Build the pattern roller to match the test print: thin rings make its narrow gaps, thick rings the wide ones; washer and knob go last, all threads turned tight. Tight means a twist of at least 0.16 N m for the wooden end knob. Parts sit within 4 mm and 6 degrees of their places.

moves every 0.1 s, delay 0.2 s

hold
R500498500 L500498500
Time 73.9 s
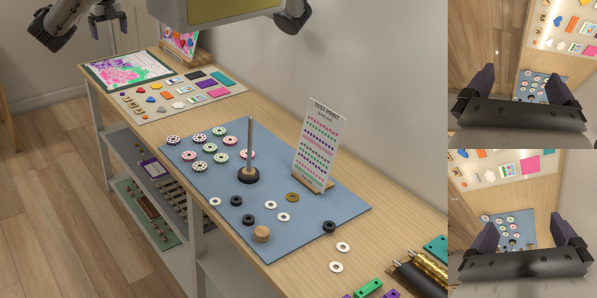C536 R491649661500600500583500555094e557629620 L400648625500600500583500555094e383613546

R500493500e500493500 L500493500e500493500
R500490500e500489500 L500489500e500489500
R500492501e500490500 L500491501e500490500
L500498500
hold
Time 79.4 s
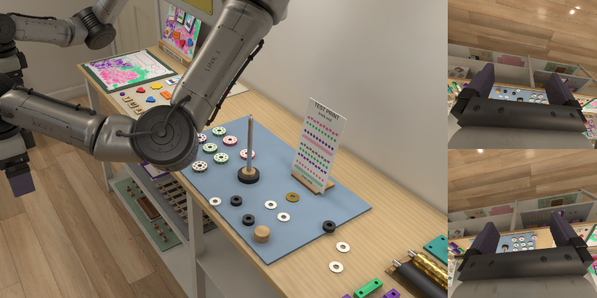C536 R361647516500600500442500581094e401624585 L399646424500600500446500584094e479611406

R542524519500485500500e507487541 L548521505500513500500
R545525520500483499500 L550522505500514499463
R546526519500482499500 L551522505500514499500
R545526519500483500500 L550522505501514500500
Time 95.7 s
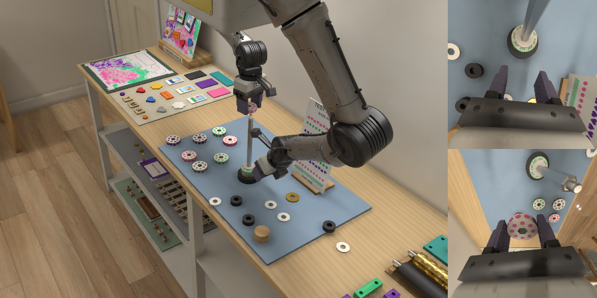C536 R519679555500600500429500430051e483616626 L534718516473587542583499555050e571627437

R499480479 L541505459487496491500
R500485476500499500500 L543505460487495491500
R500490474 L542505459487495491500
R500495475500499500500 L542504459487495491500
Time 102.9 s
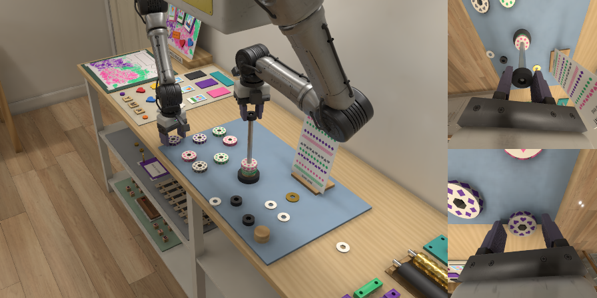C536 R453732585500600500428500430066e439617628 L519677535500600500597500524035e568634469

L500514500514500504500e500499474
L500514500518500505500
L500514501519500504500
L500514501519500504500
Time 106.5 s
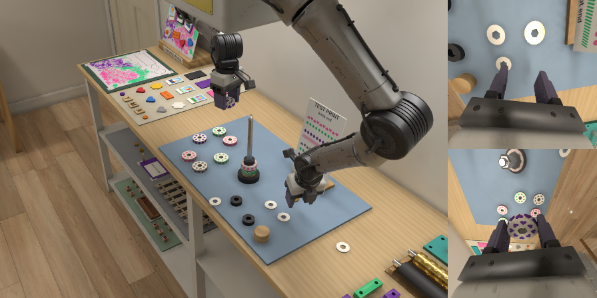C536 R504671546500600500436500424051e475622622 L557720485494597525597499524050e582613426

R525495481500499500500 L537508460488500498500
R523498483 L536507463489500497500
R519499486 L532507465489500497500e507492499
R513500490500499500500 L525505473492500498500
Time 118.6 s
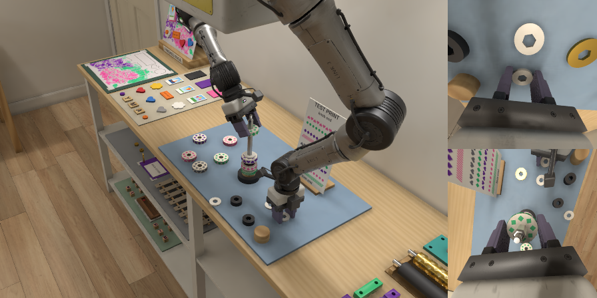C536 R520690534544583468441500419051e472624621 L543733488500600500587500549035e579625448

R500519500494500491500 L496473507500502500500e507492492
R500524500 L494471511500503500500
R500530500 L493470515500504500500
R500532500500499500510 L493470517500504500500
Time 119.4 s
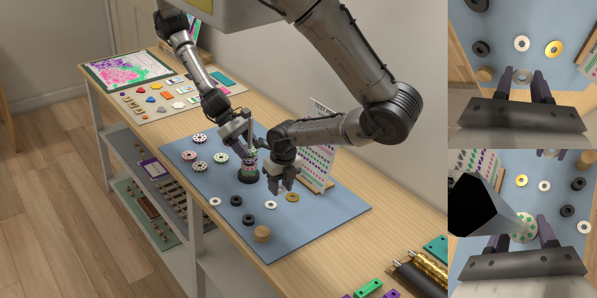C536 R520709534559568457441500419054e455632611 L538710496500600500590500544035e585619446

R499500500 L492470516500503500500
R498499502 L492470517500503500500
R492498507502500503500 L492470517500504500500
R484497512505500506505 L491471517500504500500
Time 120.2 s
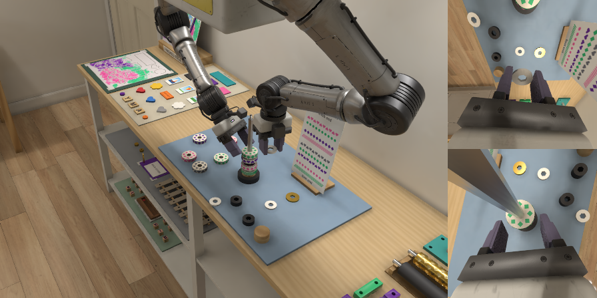C536 R514708538553575461441500419061e456629616 L532686509500600500594500534035e587618453

R470514506512501516500e514500499 L488478524500504500500
R468516504512501516500e512503494 L487483526500503500500
R467517504512500517500 L486488529500503500500
R468517504512500516500 L486493529500503500500
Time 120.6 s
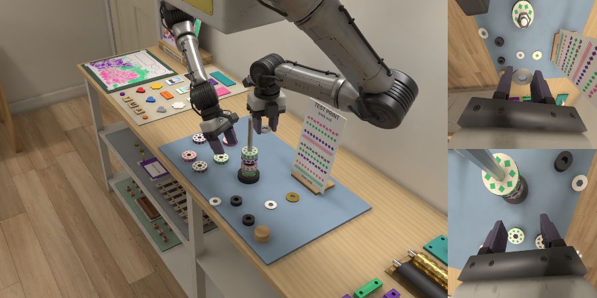C536 R498713543532592477440500420061e462627619 L527674519500600500596500528035e586621465

R469516504511500515500 L487497525
R471514503510501514500 L489499521500501500500
R478511503508501511500 L493500515
R485507502506500508500 L495500510500501500500
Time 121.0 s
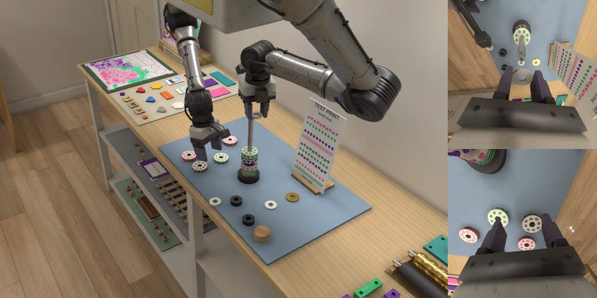C536 R486719545512599491440500420066e464629616 L522672530500600500597500525035e582624474

R492503501 L497500505
R498501500501500502500
hold
hold
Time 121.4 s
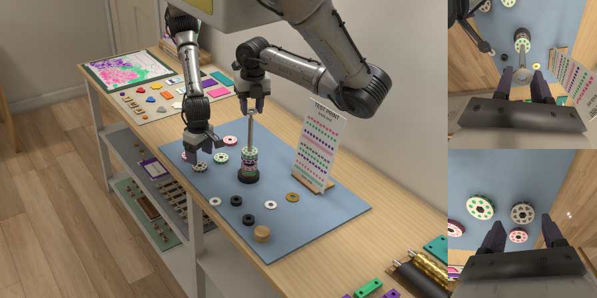C536 R479722546500600500440500420066e465631613 L519671534500600500597500524035e579625479

R501509500 L500507500500503500500
R501519500 L500512500500506500500
R501524499 L500514500
R500523499500500500483 L500513500
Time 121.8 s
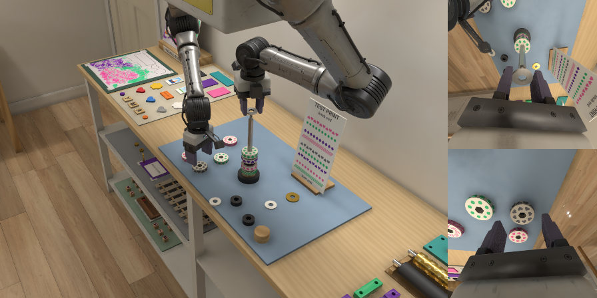C536 R479724546500600500439500420066e466631612 L519672535500600500597500523035e579625479

R500516500 L500513500
R500508500 L500512500501500500500
L500513501507500501500
L500514500514500503500
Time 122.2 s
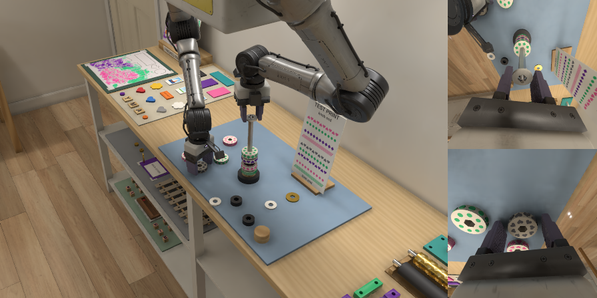C536 R479733546500600500439500420063e466634607 L519679534500600500598500519035e577627477

L500514499518500504500
R500500500 L500513500519500504500
L500513501518500503500
L500512501518500503500
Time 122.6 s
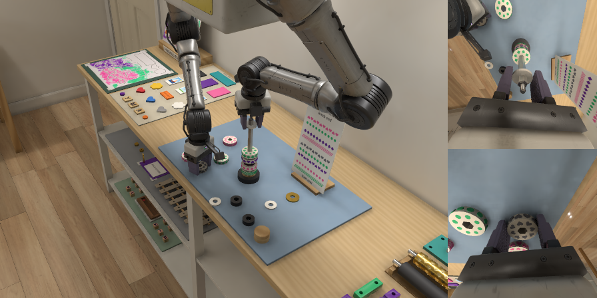C536 R479733545500600500439500420051e466634606 L519685535496598520598500519035e578627467

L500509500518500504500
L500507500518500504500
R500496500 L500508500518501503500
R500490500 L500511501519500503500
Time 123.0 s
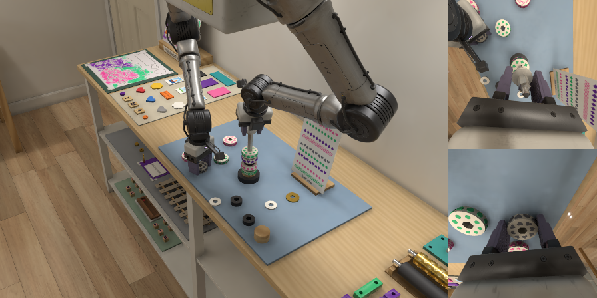C536 R479733546500600500439500420051e466634607 L519689535492591541598500519035e577628458

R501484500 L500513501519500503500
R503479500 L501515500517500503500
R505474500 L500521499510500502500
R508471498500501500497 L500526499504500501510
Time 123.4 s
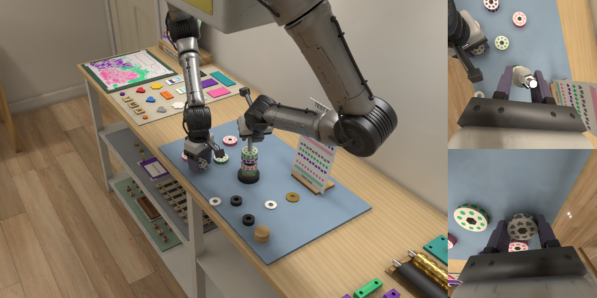C536 R480729545500600500439500420051e466632610 L519694535488574566598499519035e570630443

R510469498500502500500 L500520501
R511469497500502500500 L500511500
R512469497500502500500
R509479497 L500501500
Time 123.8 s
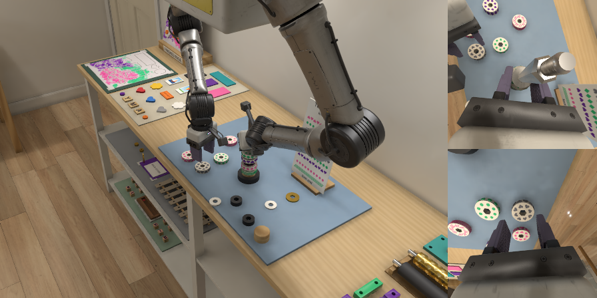C536 R483716545500600500438500422048e469629615 L519702535487569571598500519043e565632442

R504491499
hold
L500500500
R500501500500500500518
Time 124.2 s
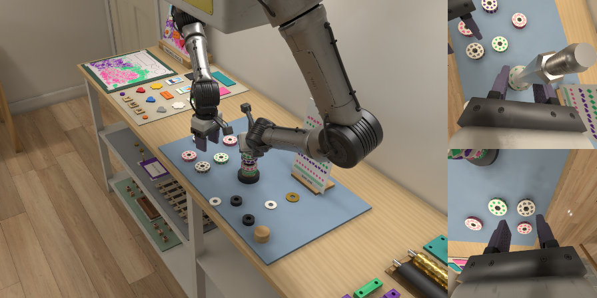C536 R486709544500600500437500422048e471628616 L519703535487569571598500519045e565632442

R499504500 L500500499
R497510501 L501499497
R495516501 L502498491497500499500
R495521501 L503498483493500499500
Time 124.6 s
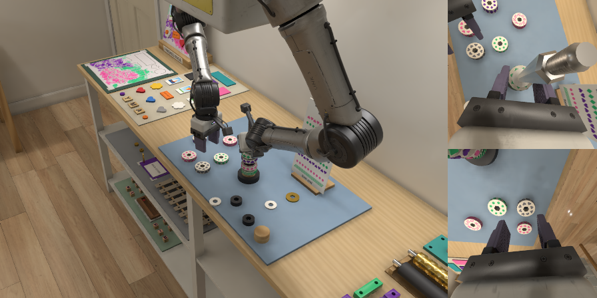C536 R485711544500600500437500422061e470628616 L519703534487569571598500519045e565632442

R494525502 L504499473489500498500
R494527502 L505501465486500497505
R493524502 L502505462485497496500
R495520502 L499511463484494495500
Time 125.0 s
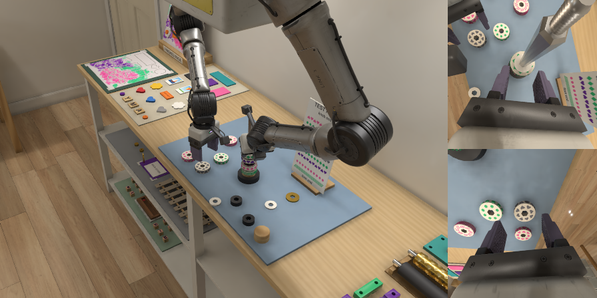C536 R483721545500600500437500422066e469631612 L521702524489579560598499519045e570628439

R497518501 L497516465484493495500
R499517500 L496519466484493495500
R500515500 L496520465484493495500
R500513501500500499482 L496520465484493495500
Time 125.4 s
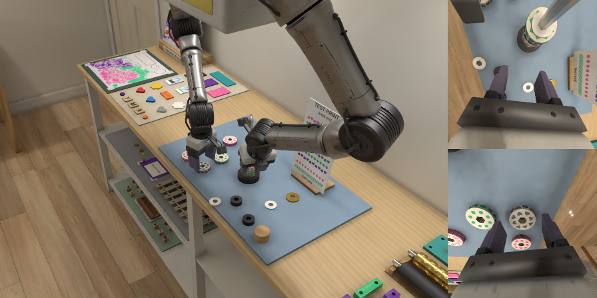C536 R481728545500600500437500422066e468632610 L520707511490590542596498527050e574626439

R500510500 L495520465484493495500
R500506499500500500500 L495519466484493495500
R501503500 L496518468485493495500
L497516470487494495500
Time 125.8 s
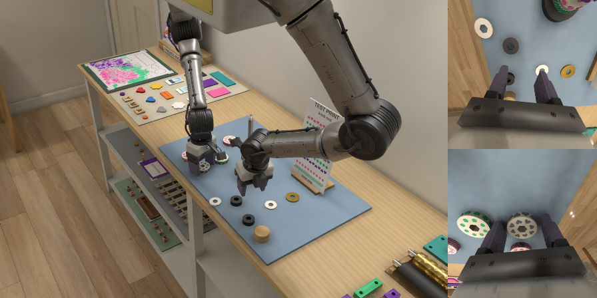C536 R481733545500600500437500422066e468634606 L518717494495598517592498538050e573627442

L497512477490495496500
L497508484493497498500
L499504493496499499500
hold
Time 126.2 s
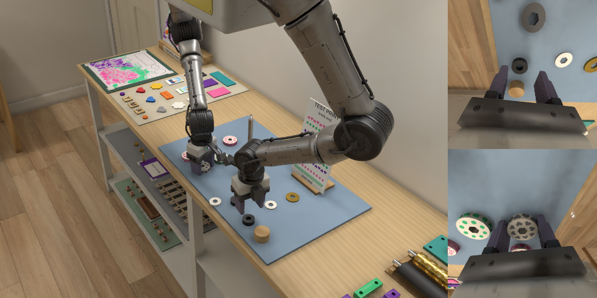C536 R481734545500600500437500422051e468634606 L517722485500600502589499545050e572629444

L500500500
R500498501
R500491500
R501481500
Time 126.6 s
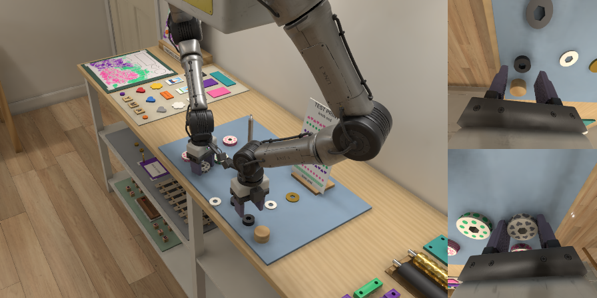C536 R482734545500600500437500422051e468634606 L517722483500600500589500545050e571629444

R505469499500501500500
R509459498500502500500
R513453496500503500500
R516451495500503500500
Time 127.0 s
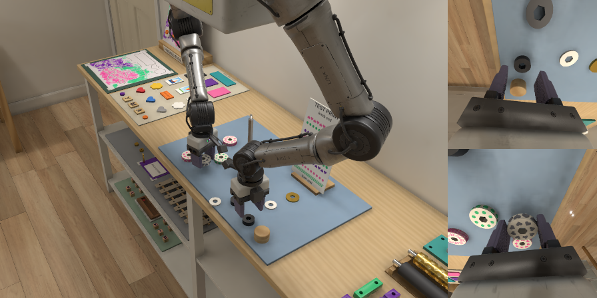C536 R483721545500600500436500423051e469631612 L517722483500600500589500545050e571629444

R517451495500504500500
R517451495500504500500
R517451495500504500500
R518451495500504500500
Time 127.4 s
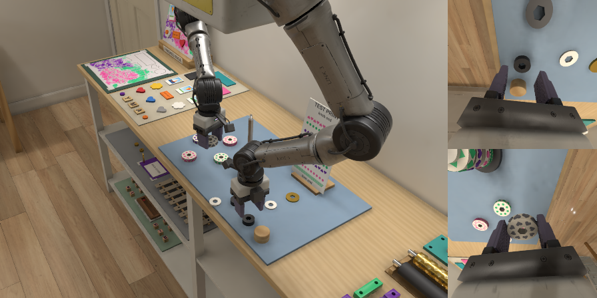C536 R490700543500600500432500427051e475625618 L517722483500600500589500545050e571629444

R519451495500504500500
R521452494500504500500
R527457492500504501500
R534465489500504501500
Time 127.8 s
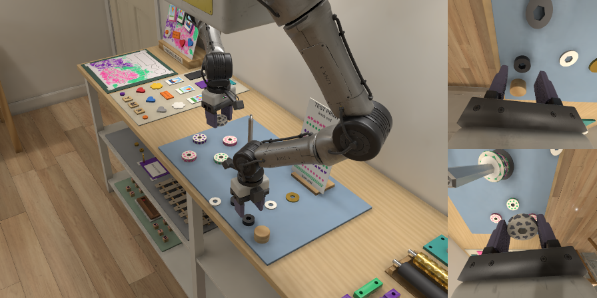C536 R497682541500600500428500430051e481622620 L517722483500600500589500545050e571629444

R540477488500503500500
R540487488500502500500
R533495491
R522499494500501500500
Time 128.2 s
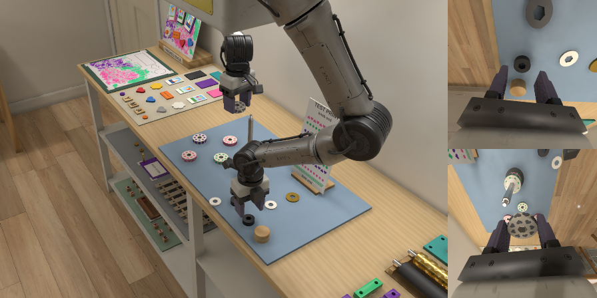C536 R513669536500600500425500434051e498617616 L517722483500600500589500545050e571629444

R511501497
hold
hold
hold
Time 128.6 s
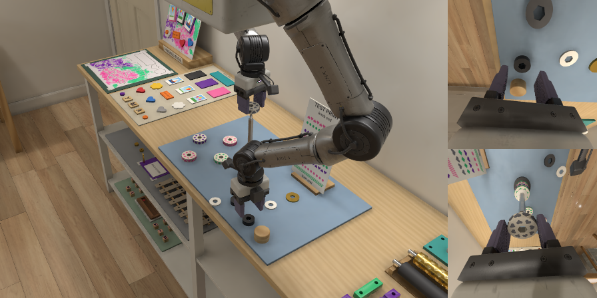C536 R519669535500600500424500435051e502616614 L517722483500600500589500545050e571629444

R500509500500499500500 L500510500
R500517499500498500500 L500519500
R500518500 L499524500
R500514500 L500522500500500500482
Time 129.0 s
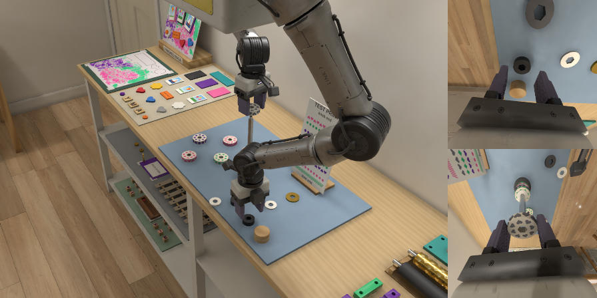C536 R519673534500600500425500434051e500617614 L517726483500600500589500545050e570630446

R500513500 L500516500
R500513500499500499500 L500508500
R501513500494500495500 L500503500
R500513500489500491500
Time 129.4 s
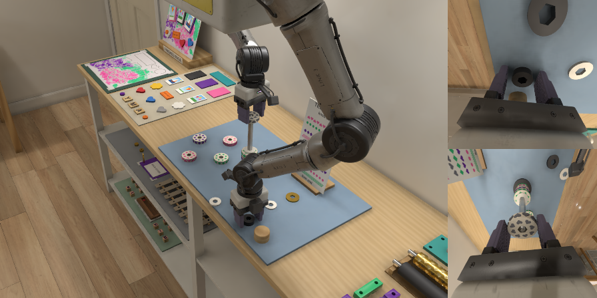C536 R520678534500600499425500434051e499619613 L517733483500600500589500545048e567633448

R499513500487500488500
R500514500486500487500
R500515500486500488500
R500514500486500488500
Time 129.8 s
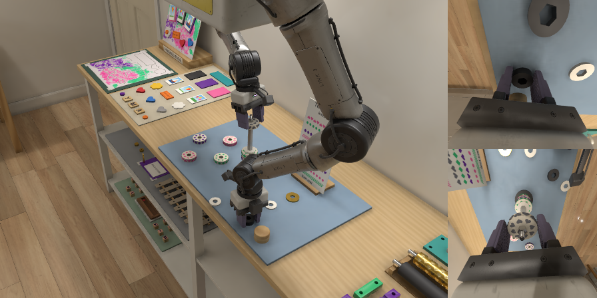C536 R520684534515597482425500434051e489620618 L517734483500600500589500545035e566633448

R500512500486500488500
R500510500486500487500 L500499500
R500510500486500487500 L500494500
R500513500486500488500 L500489500
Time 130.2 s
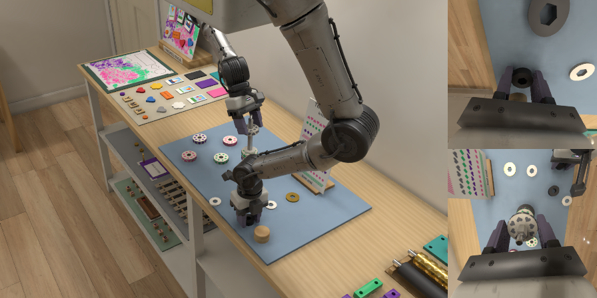C536 R520688534530589466425499434051e480621622 L517734483500600500589500545035e566633448

R500514500486499488500 L500482502
R500516501487499489500 L501476505
R500523500492500493500 L501471509500502500500
R500529501497500497510 L501468514500504500500
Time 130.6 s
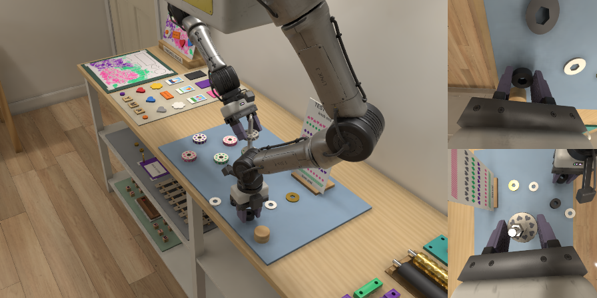C536 R520694534546572448425499434051e463624622 L517726484500600500589500545035e570631446

R501522500 L501467517500505500500
R499512501 L501467519500504500500
R500504500 L501468520500504500500
L501468519500504500500
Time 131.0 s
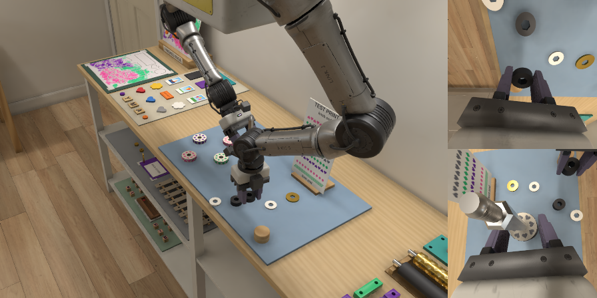C536 R520703534548569446425499434060e461627618 L517714490500600500592500540035e573628446

R500500500 L501468519500505500500
R499499503501500500500 L501468520500505500500
R493498508503500502500 L500468520500504500500
R488498515506500505505 L501468519500504500500
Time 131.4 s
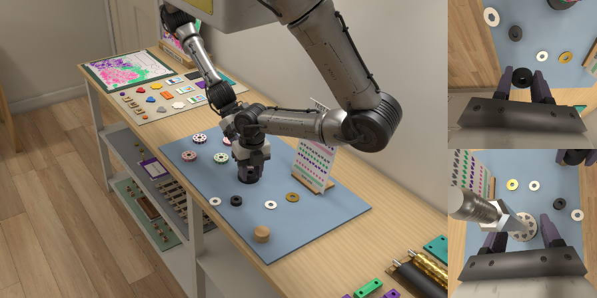C536 R520703534548569446425500434061e460628618 L518700498500600500594500534035e577627448

R482499525509500509500 L501468519500504500500
R480501533512500511500 L501468519500504500500
R483508539513499512500 L501469521500505500500
R487516541514498513500 L501471522500505500500
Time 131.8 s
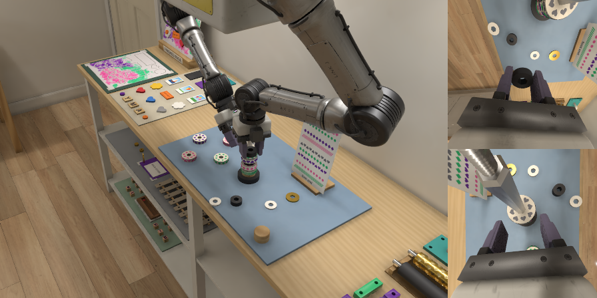C536 R513703544539580455425500434066e462622625 L518685507500600500596500528035e579626454

R491521542514497514500 L502474526500505500500
R493522542514497514500 L502478530500504500500
R494523543514497514500 L501484533500504500500
R494523542514498514500 L501490534500503500500
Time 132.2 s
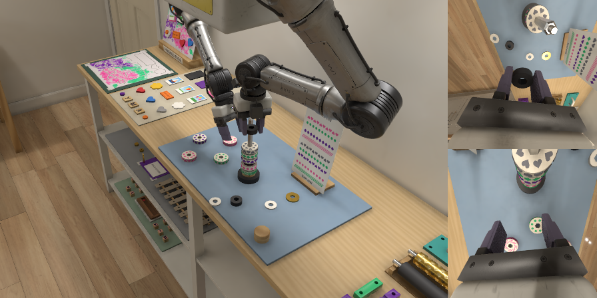C536 R508711562524594474428499431066e468616630 L519674518500600500598500521035e580626463

R494521541514498513500 L502495531500502500500
R494519538513498512500 L502498526500502500500
R495515529510498509500 L501500519
R497510519507498506500 L501501513500501500500
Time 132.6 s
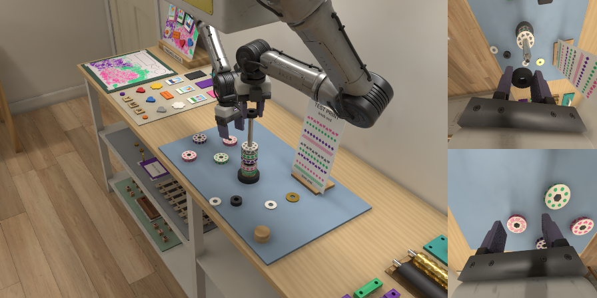C536 R506719577508599492430500428066e475614631 L519671530500600500598500518035e578627472

R498505509 L501501507
R500502503501500501500
hold
hold
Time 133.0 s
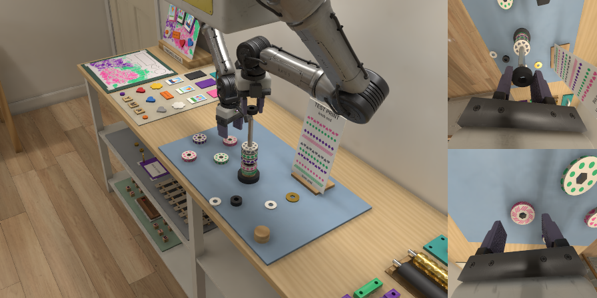C536 R505723584501600500432500427066e478614630 L520671535500600500599500516035e577627477

R500509500 L499505499
R500519500 L498510499500499500500
R500524499 L499513499
R500522499500500500482 L500513500
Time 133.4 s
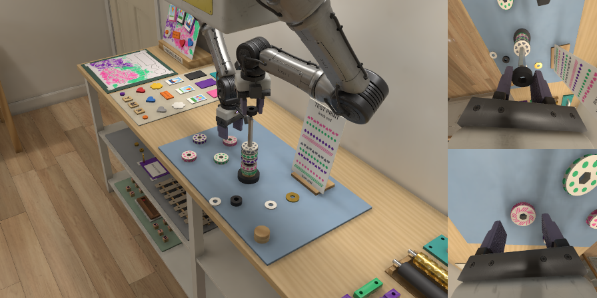C536 R505726584500600500432500427066e479616628 L519673534500600500599500517035e577627476

R500515500 L500513500
R500508500 L500513500501500500500
R500503500 L500513500507500501500
L500514500514500502500
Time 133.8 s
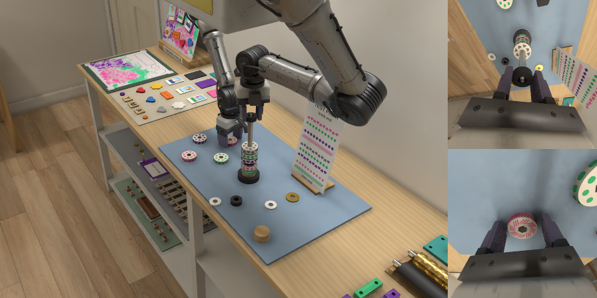C536 R505733584500600500432500427066e480619624 L519678534500600500599500517035e576628476

L500514500518500503500
L500514501519500504500
R500500501 L500514500518500504500
L500513500518500503500
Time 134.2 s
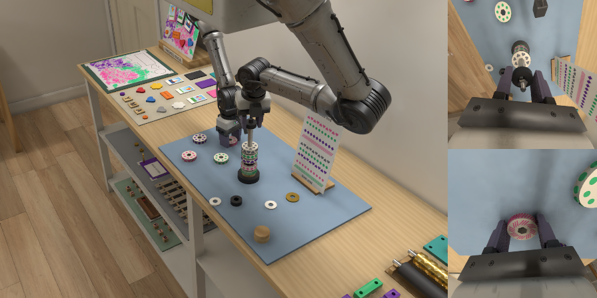C536 R505733584500600500432500427051e480620623 L519684535496597523599500517036e577628465

L500511500518500503500
R500499500 L500509500518500503500
R500495500 L500510500519500503500
R500489500 L500512500519500503500
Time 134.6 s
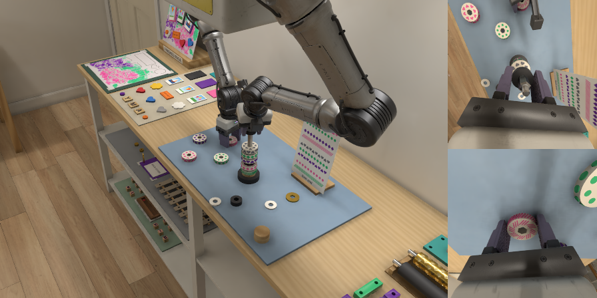C536 R505733584500600500432500427051e480620623 L519689535492588547599500517036e575628453

R500483499 L500513501518501503500
R501478496500501500500 L500514500516501503500
R502473492500503500500 L500512499510500502500
R504470489500504500500 L500510499504500501510
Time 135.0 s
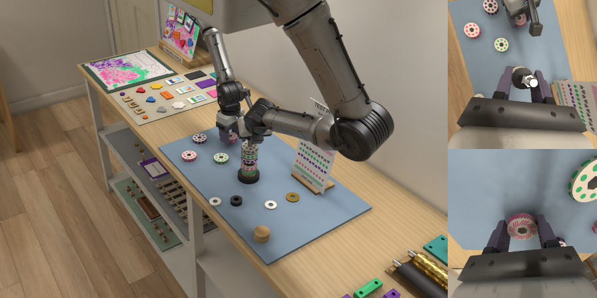C536 R505728584500600500431500427051e480617626 L519694535489574566599500517036e571629444

R505469486500505500500 L501507501501500500500
R505469483500506501500 L500506500
R505470482500506501500 L500504500
R505470483500506500500
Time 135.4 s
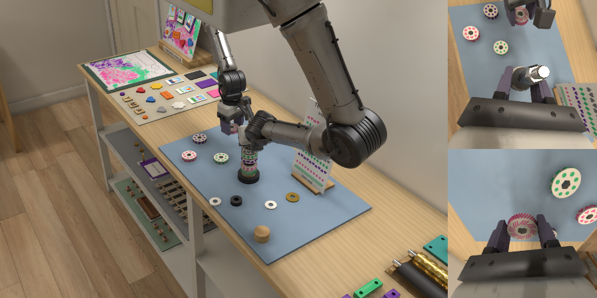C536 R507714578500600500426500433051e482611631 L519698535488569571599500517044e566631440

R504470483500506500500 L500500499
R505469483500506500500 L501499497
R505469482500505500500e507494502 L502498491497500499500
R505469483500505500500e499499501 L503497484493500499500
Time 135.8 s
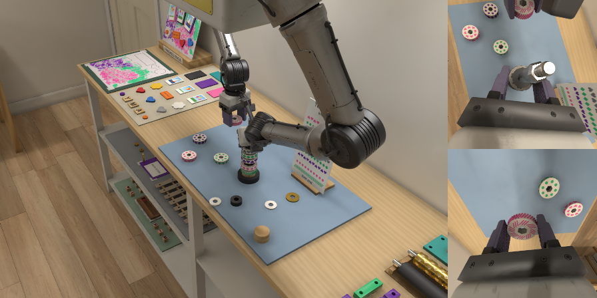C536 R508702571500600500421500438051e485608632 L519698535488569571599500517046e566631440

R504470483500506500500e497501500 L501498476489500498500
R505470483500506500500e497503499 L498501470486500498504
R505470483500506500500e503502498 L492508471485498497500
R505470483500506500500e504503497 L486514475484495496500
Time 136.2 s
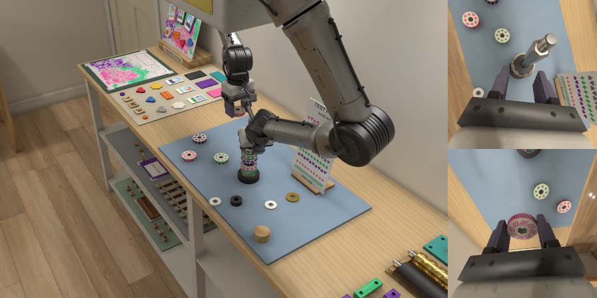C536 R511689564500600500416501445051e486606633 L520697527489577562599500517046e569629439

R506471481500506500500e505505493 L479520481484494495500
R506473478500506500500e511505490 L474524483484493495500
R507477474500506500500 L472525484484493495500
R509481472500505500500 L474524484484494495500
